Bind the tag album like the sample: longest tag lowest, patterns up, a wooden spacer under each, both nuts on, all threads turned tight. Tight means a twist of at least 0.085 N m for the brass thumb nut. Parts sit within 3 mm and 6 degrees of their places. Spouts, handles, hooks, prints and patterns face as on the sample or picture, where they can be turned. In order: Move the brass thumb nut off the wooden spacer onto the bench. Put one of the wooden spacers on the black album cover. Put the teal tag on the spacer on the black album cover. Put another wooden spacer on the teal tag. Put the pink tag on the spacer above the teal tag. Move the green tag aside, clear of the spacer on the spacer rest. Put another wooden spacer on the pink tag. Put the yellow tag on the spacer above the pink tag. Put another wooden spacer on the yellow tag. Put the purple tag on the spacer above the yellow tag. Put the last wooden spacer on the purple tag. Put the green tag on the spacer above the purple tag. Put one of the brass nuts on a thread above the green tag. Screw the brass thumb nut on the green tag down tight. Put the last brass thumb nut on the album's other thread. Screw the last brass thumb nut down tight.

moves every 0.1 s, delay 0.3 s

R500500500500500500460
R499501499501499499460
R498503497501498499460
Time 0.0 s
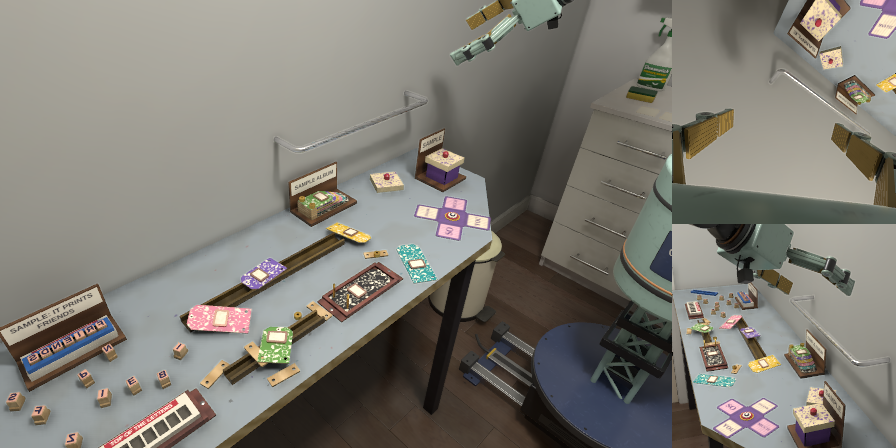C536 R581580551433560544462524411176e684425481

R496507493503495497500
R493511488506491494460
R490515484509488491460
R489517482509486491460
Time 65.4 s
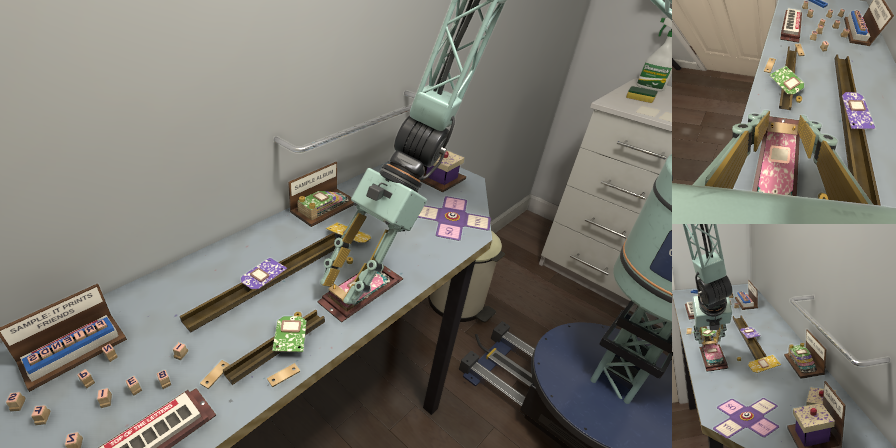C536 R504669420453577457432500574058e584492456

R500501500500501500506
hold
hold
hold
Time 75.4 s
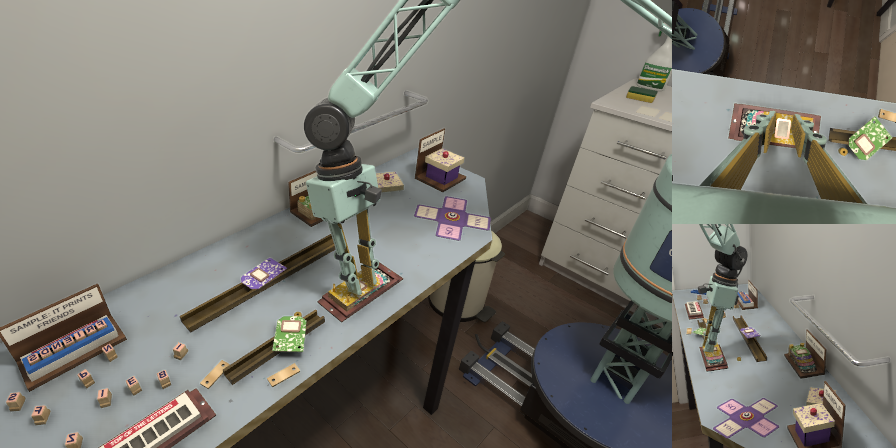C536 R514670426520596478426500432034e578503448

R499476498499501502500
R497470496498504503500
R495473492495509503500
R491484487492513502500
R489496485490515501500
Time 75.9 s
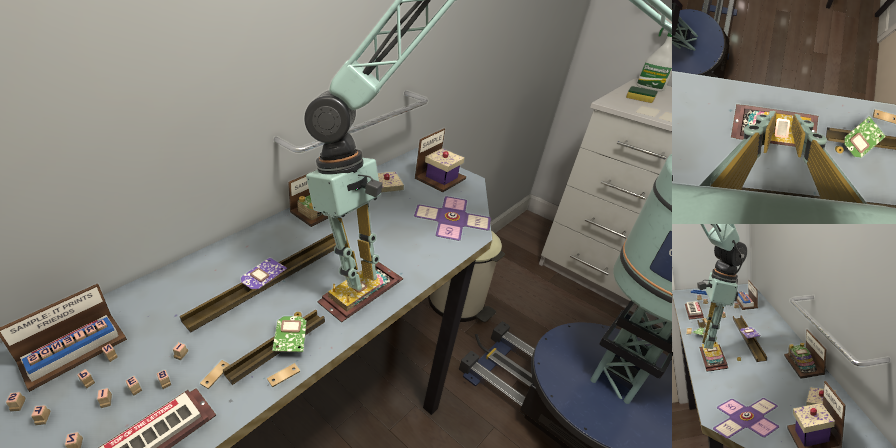C536 R514664425518596477426498433034e582496449

R488502484490517501500
R487505483490518501500
R487505482491518501496
R488505482491518501500
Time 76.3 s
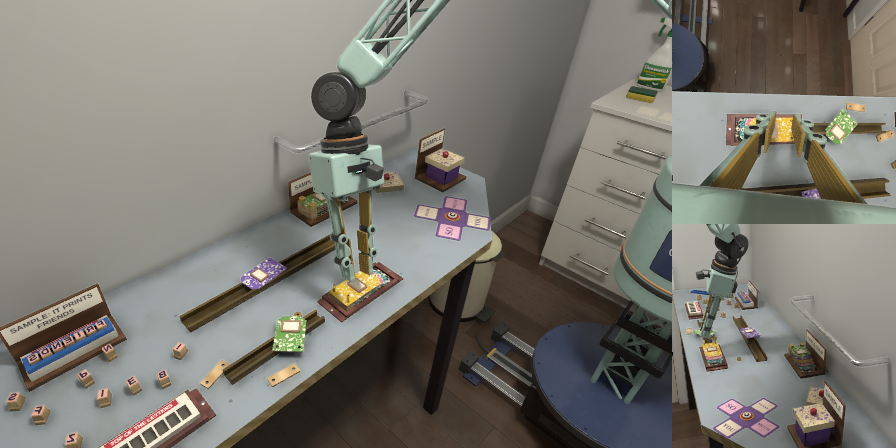C536 R511658421511594467416491446034e583493451

R488505482491518501500
R487505482492518501500
R486505482493518500500
R486505481493518500500
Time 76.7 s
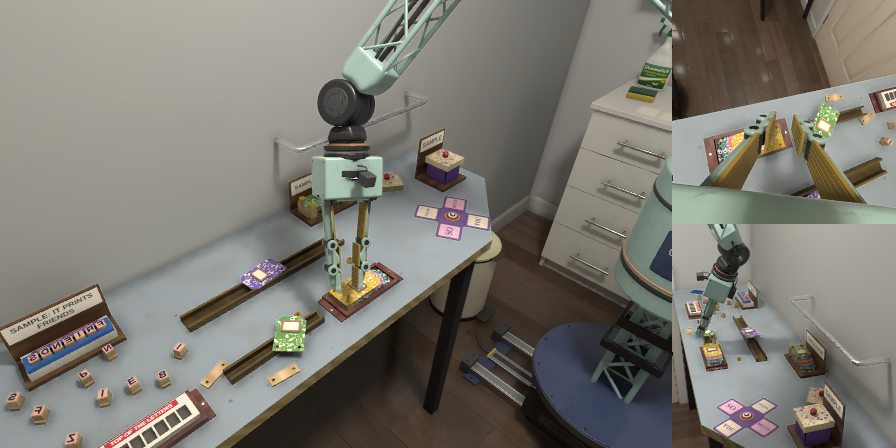C536 R505659412498589454405484474030e582494453

R487506481493518500500
R487506481494519500500
R486505481495519500500
R486505481496518500500
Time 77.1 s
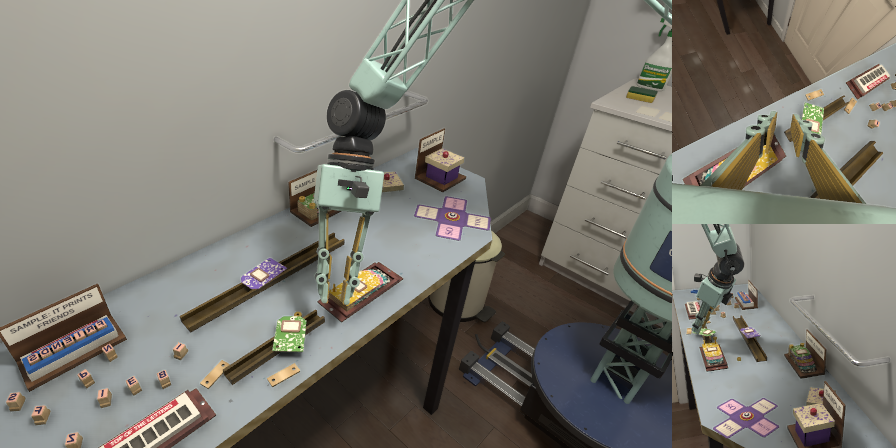C536 R499662405486584448401484501030e582496451

R486505481496517499500
R487505481496517499500
R486506481497517499500
R487506481497517499500
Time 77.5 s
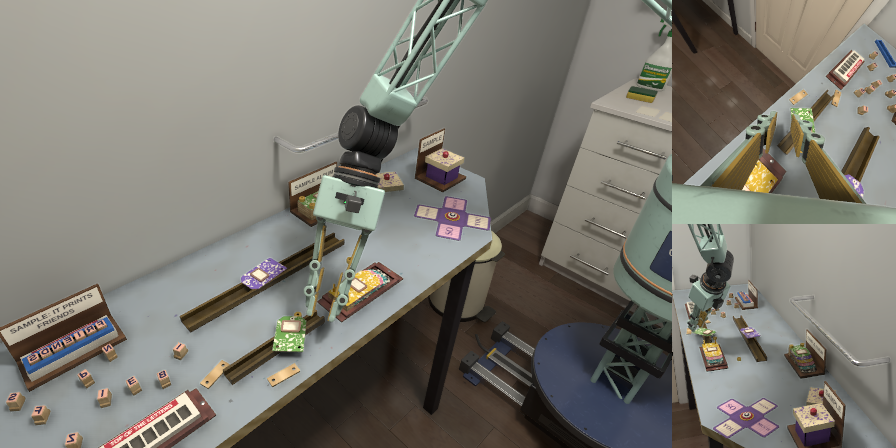C536 R493664397473581447405486527030e581497445

R486505481497517499500
R486505481497517499500
R486505480498516499500
R486505481498516499500
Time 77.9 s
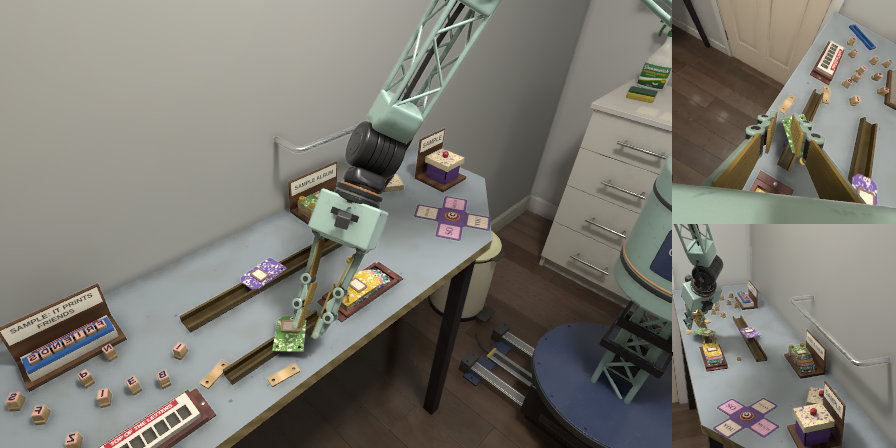C536 R488666389463579451414491550030e581499437

R486504481497516499500
R487505481497516499500
R488506482498515498500
R491506486498512499500
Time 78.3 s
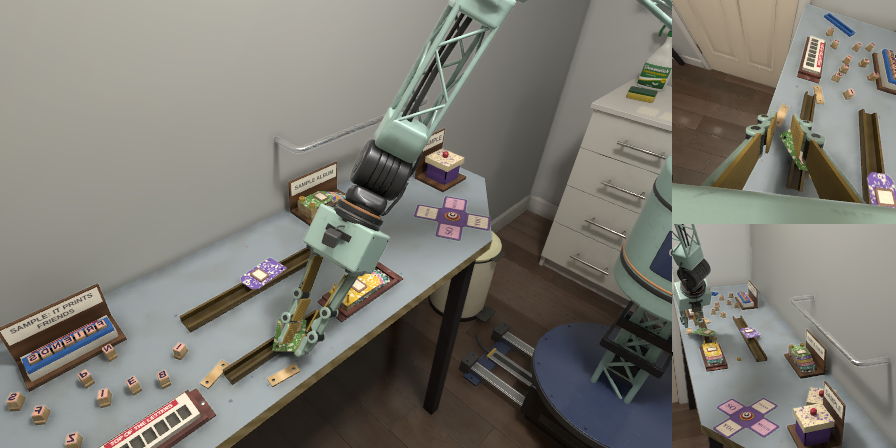C536 R482668381455579458428495569030e581501428

R493507491499508499500
R496506496
hold
R499501500
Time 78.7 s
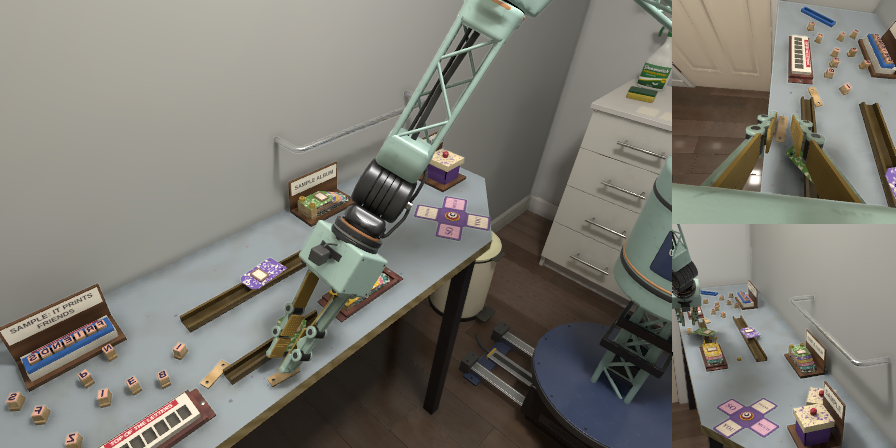C536 R478671375450579464442500581030e581504420

hold
hold
hold
R500502500
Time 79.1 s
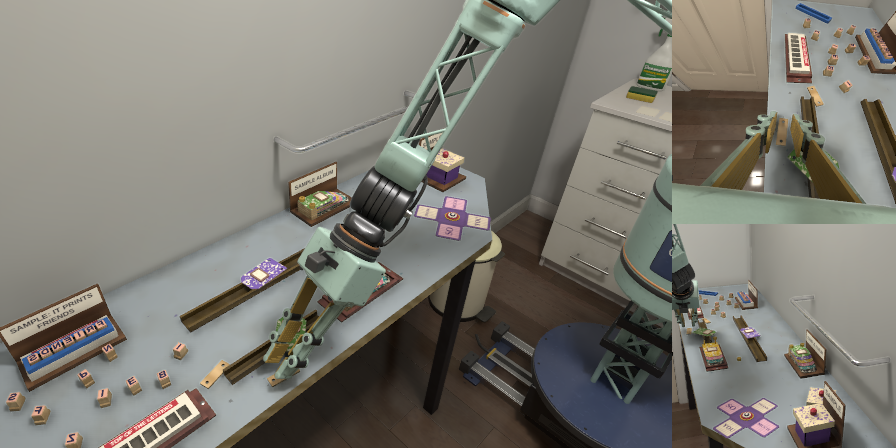C536 R477672374449579465443500582030e581505420

R501506501
R501510501
R500512500
R500510500
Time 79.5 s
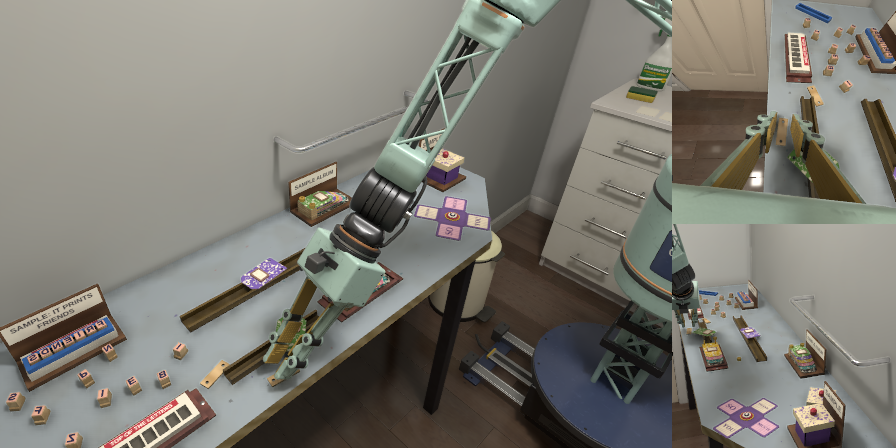C536 R477673374449579465443500582030e580506420

R500506500
hold
hold
R500500500500500500486
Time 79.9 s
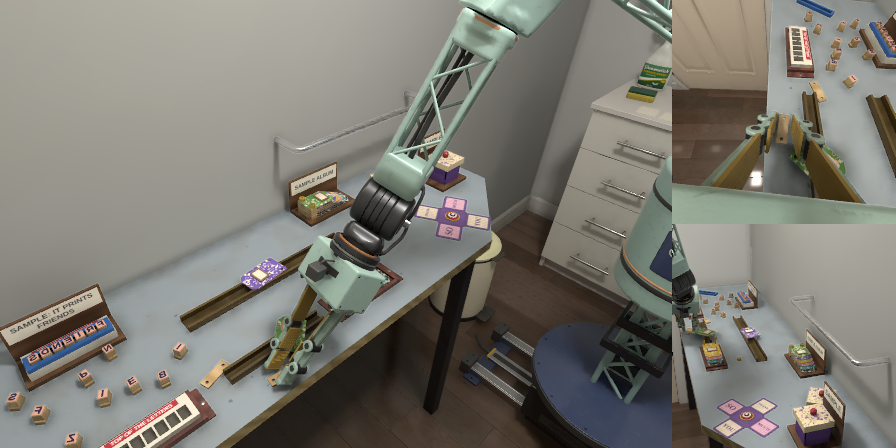C536 R477677375449579465443500582030e579509419

hold
hold
hold
hold
hold
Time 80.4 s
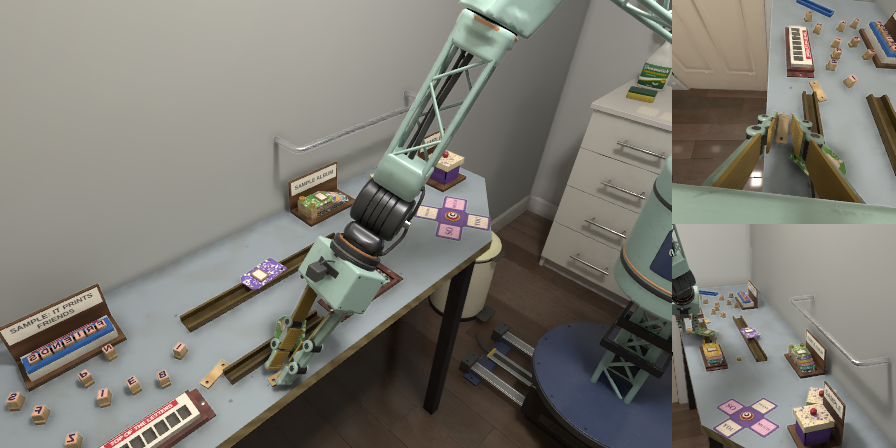C536 R477677375449579465443500582020e579509419

R500500500500500500494
hold
hold
R500495500
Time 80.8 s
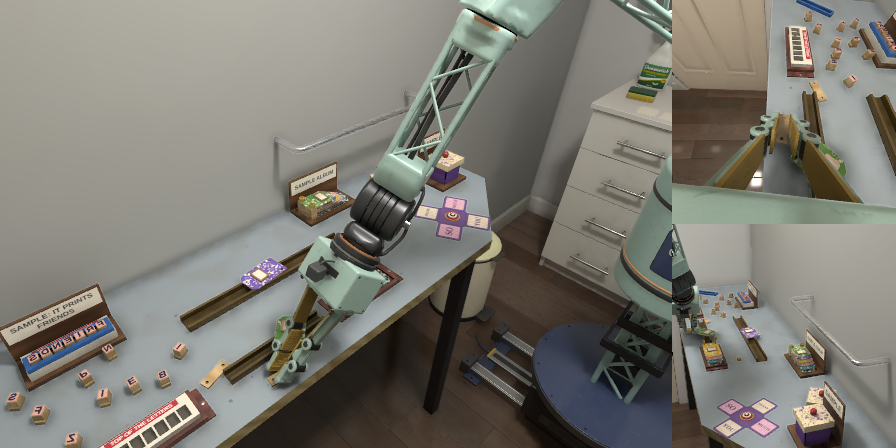C536 R477677375449579465443500582020e579509419

R500488500
R501479501500502500500
R503474504499503499500
R506480508499507496500
R508489513499512493500
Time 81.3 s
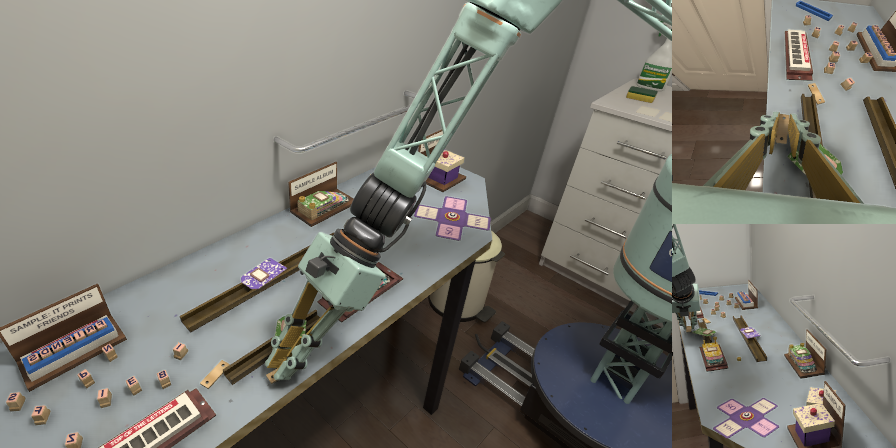C536 R477672375449578465444500583020e581505420

R510497516499515491500
R511497518500517491500
R512497519501517492500
R512499518502517493500
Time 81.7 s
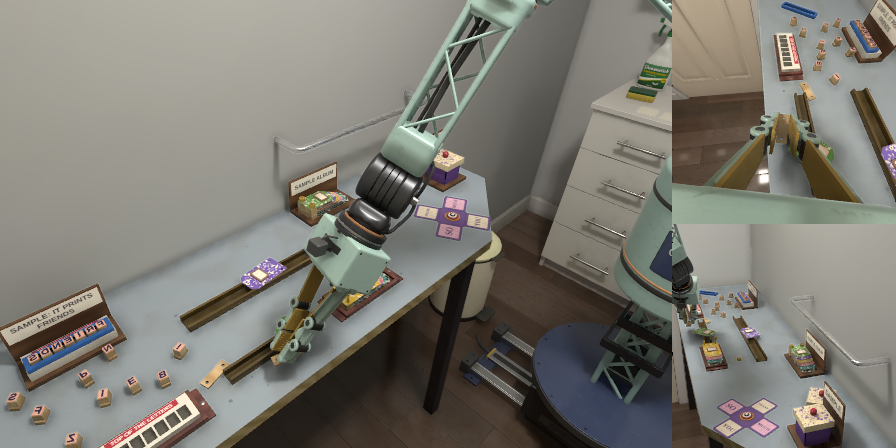C536 R480666379450582471457506590020e585498420

R512498519505515494500
R512499519508514494500
R512499518508516495500
R512498518506518496500
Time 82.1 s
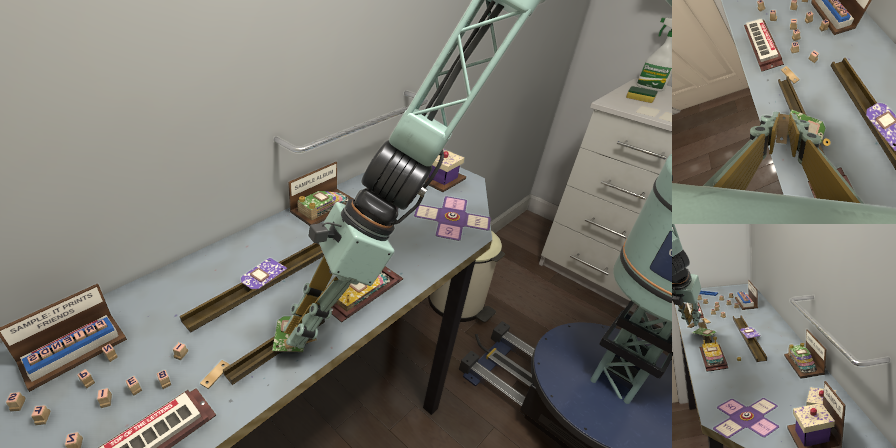C536 R484665386453586481478509597020e587495420

R510497518504519498500
R510497519504520499500
R510497519504519500500
R511497518504519501500
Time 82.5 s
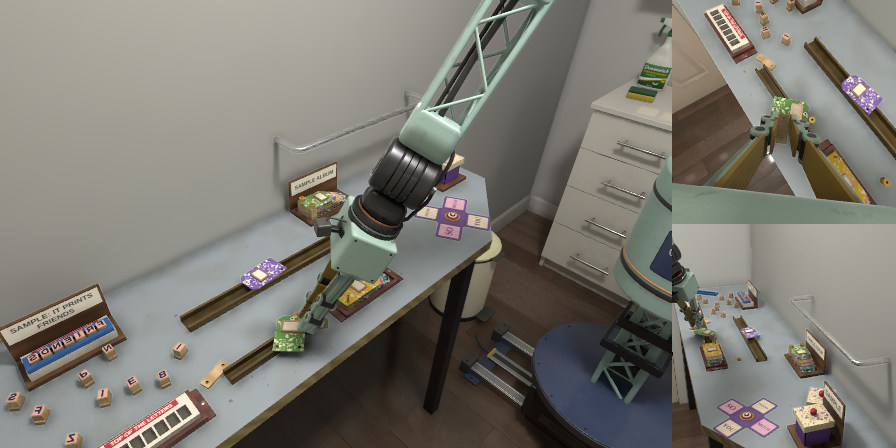C536 R490664395456590501505502600020e591491415

R511498519504519502500
R511498519504519503500
R511498519504519503500
R512498518504518504500
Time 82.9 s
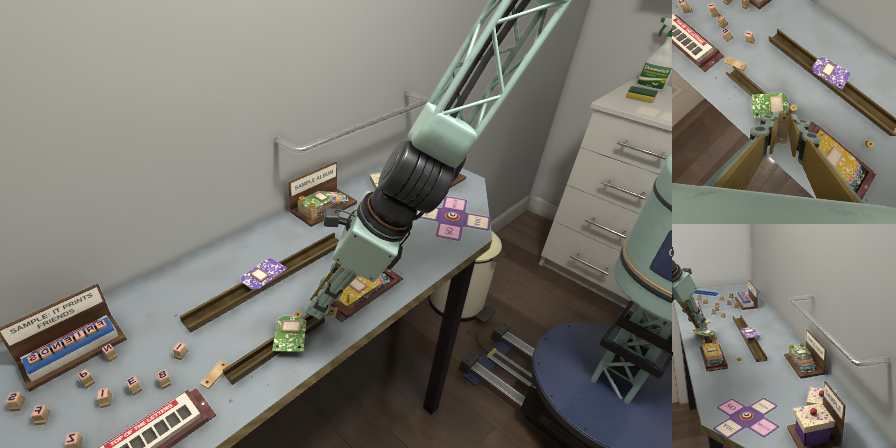C536 R494663403457589516532499595020e593489412

R512498518505518505500
R511498519505517506500
R511498518505516507500
R510499516504515507500
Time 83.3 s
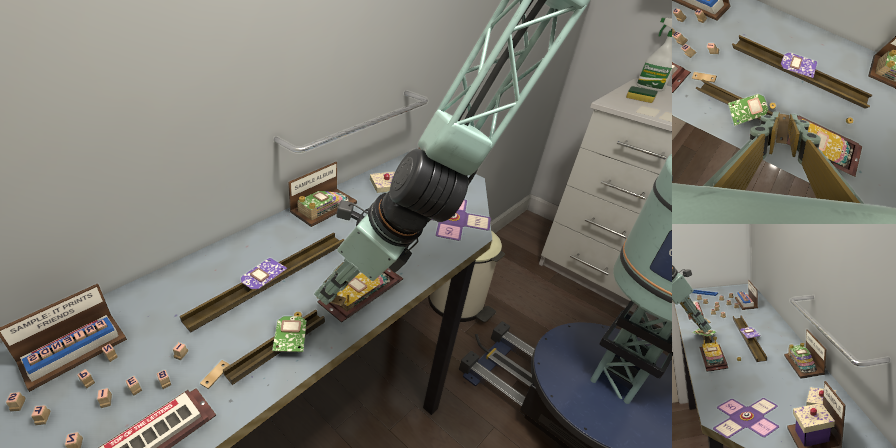C536 R499661411458586530555498583020e594490408

R507499512503512506500
R505501508503508503500
R503505504
R501509501
